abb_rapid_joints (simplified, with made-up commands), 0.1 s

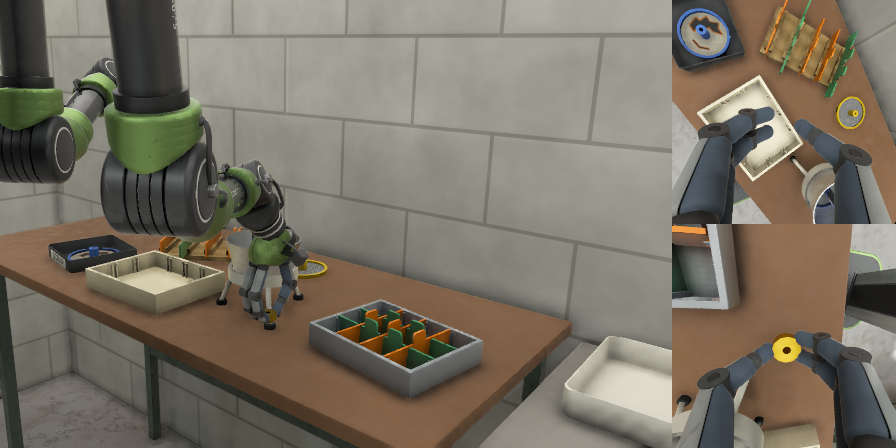R joints -47 2 83 -23 -57 -138, 402 80 71, -6 -2 -100, -97 -23 7, 20, tips 0 -18 144, 12 20 146, -12 19 146. L joints 54 -9 120 44 -78 102, 390 505 253, 29 25 -92, 92 -36 19, 22, tips 0 20 145, 12 -19 147, -12 -19 147. Torso joints 834. Base. Camera -125 -812 497, 58 77 -25, 80 -59 3
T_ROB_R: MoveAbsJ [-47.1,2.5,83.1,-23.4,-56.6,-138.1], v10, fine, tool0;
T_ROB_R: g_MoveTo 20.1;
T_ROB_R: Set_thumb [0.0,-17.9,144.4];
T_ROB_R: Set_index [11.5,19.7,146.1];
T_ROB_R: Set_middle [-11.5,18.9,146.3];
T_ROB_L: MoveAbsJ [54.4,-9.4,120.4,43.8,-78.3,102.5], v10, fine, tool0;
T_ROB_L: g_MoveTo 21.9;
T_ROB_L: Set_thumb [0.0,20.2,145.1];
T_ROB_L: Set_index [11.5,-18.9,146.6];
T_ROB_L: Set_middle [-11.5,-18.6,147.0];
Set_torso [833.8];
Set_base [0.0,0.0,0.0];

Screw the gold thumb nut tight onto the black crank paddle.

T_ROB_R: MoveAbsJ [-47.2,2.3,84.8,-23.0,-58.0,-138.9], v80, fine, tool0;
T_ROB_R: g_MoveTo 5.1;
T_ROB_R: Set_thumb [0.0,-0.7,137.4];
T_ROB_R: Set_index [11.5,5.6,140.8];
T_ROB_R: Set_middle [-11.5,2.9,140.4];
T_ROB_L: g_MoveTo 22.0;
T_ROB_L: Set_thumb [0.0,20.3,145.1];
T_ROB_L: Set_index [11.5,-19.0,146.6];
T_ROB_L: Set_middle [-11.5,-19.2,146.9];
Set_base [-0.1,0.1,0.0];
